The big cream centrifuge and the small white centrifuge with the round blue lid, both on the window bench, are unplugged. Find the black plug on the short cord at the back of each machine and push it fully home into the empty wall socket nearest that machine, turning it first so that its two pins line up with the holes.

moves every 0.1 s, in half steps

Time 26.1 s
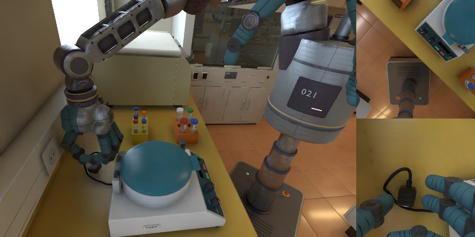C532 R437632380505600502600495502047t500448732i537528734m500523735r463471685e514495441 L554525345500600500420500560202t500620732i537383734m500383734r463383734e648385378

R498534493
R501522496 L504496501
R503512499
hold
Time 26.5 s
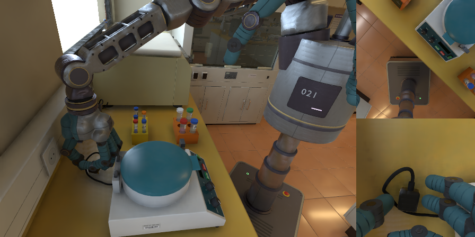C532 R437637379504600502600496502047t500448732i537528734m500523735r463471685e517504437 L554525345500600500420501560202t500620732i537383734m500383734r463383734e648385378

hold
hold
hold
R506494502
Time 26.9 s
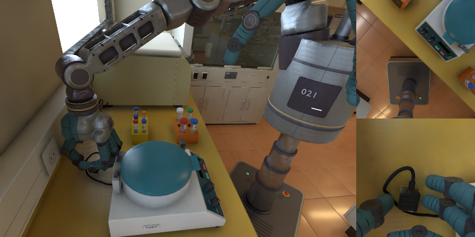C532 R436637378504600502600496502047t500448732i537528734m500523735r463471685e517504437 L554525345500600500420500560202t500620732i537383734m500383734r463383734e648385378

Rt500511500m500487498
hold
Rm500488498
Rt500507500m500486497
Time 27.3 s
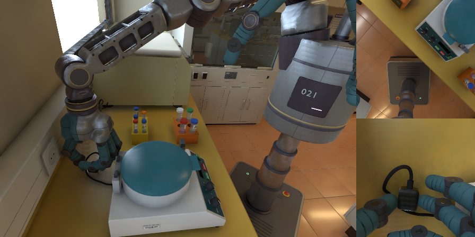C532 R436637378504600502600496502033t500455732i537528734m500515735r463471685e517504436 L554525345500600500420500560202t500620732i537383734m500383734r463383734e648385378

Rt500510499m500484496
Rt500514498m500482494
Rt500518496m500480491
Rt500520495
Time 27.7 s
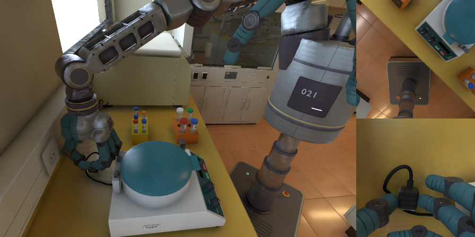C532 R436637378504600502600496502031t500456733i537528734m500515736r463471685e517504436 L554525345500600500420500560202t500620732i537383734m500383734r463383734e648385378

Rt500522493
hold
R509496503
hold
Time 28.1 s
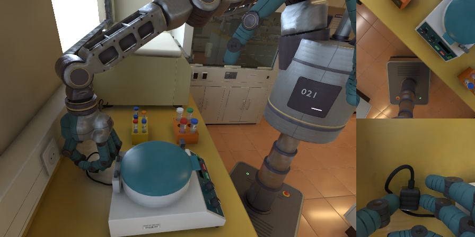C532 R436637378504600502600496502030t500459732i537528734m500517736r463471685e517504437 L554525345500600500420500560202t500620732i537383734m500383734r463383734e648385378

hold
R509482503
R511466504
R511440506497504503500
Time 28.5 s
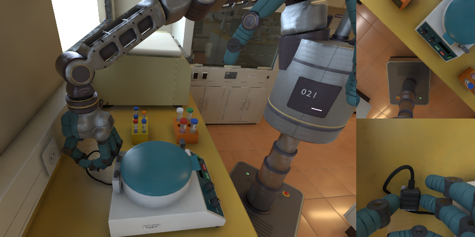C532 R437634379503600502600497501030t500459732i537528734m500517736r463471685e515499439 L554525345501600500420501560202t500620732i537383734m500383734r463383734e648385378

R514424509496506505500
R511418510491514507500
R510426508486520510500e479406556
R505432510485524512500e485416561
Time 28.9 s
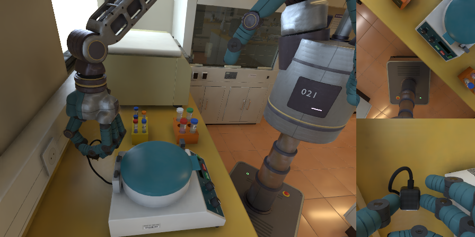C532 R439620380495600495599505490030t500460731i537528734m500518736r463471685e509474451 L554525345501600500420501560202t500620732i537383734m500383734r463383734e648385378

R497436501483530513500e493428551
R487436489478538514500
R483440477478542516500
R482444473478542516500 L504496499
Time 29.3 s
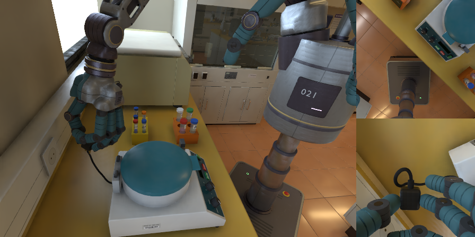C532 R435609377480597484592512462030t500460731i537528734m500518736r463471685e509456458 L554525345501600500420501560202t500620732i537383734m500383734r463383734e648385378

R484450467480542516500
R486454468481542517500
R494460468483538518500
R498464476486532516500
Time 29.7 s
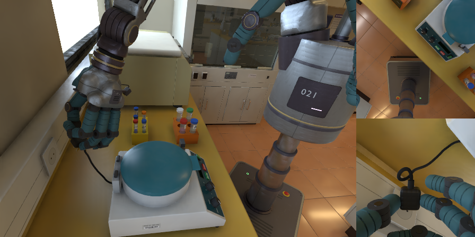C532 R432601371464591478575514436030t500460731i537528734m500518737r463471685e516442448 L554525345501600500420501560202t500620732i537383734m500383734r463383734e648385378

R501468479489528513500
R502472482492526512500
R504476482492524512500
R503478484492524512500
